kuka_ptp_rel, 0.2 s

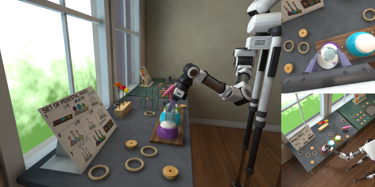R joints -91 60 45 78 -56 -97 -156, 598 558 952, 42 7 -91, 17 -99 0, 55. Torso joints 679. Base. Camera 362 1377 1255, 44 -86 -26, -89 -45 0

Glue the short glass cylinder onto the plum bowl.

PTP_REL {A1 0.63, A2 -0.55, A3 0.14, A4 -1.09, A5 0.71, A6 1.13, A7 0.55}
GRIP(45.7)
